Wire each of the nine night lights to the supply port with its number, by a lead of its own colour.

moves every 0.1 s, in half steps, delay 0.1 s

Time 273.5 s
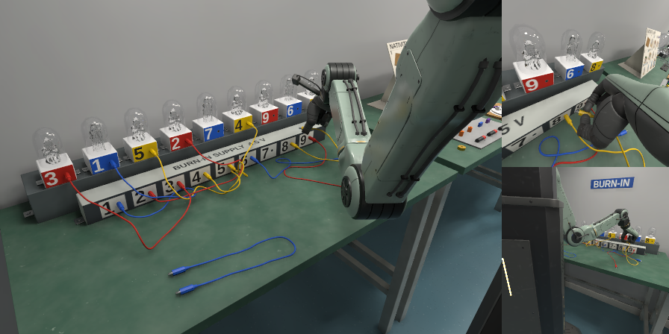C531 R547617501469594513541501591000t522542629i525565631m508555575r486552567e559593383

R570480564499538497500t503521488i504481487
R570486564499536497500
R574492567500536496500
R568498568500536496500
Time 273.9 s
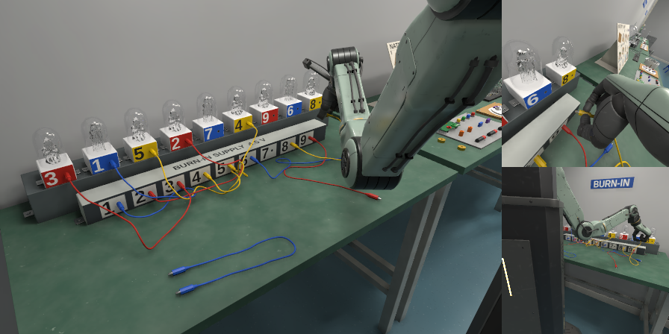C531 R563612515475595520564501577000t522542629i525565631m508555575r486552567e561585396

R545504570499532497500
R524508570499524497500
R498512563499514497500
R479512551
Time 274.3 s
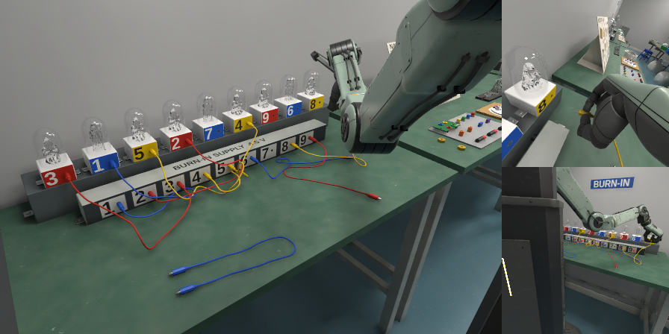C531 R575613531481595524580501559000t522542629i525565631m508555575r486552567e562573411

R472510539501502498500
R474510529
R483506515
Rt503519490i503483489
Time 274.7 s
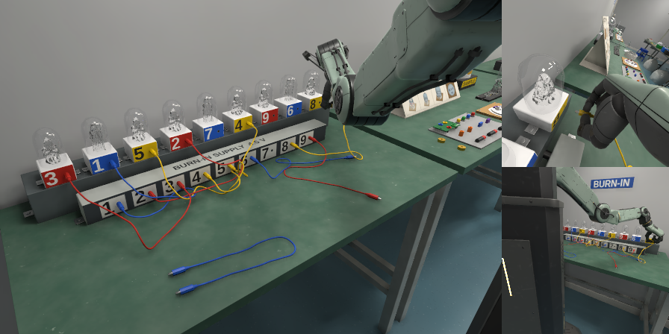C531 R571615541483596524582501557000t522542629i525565631m508555575r486552567e559563420

Rt503517491i503484490
Rt503513494i502488493m500500499r500501499
R499500502t502510495i501491495
R497500505503504502500
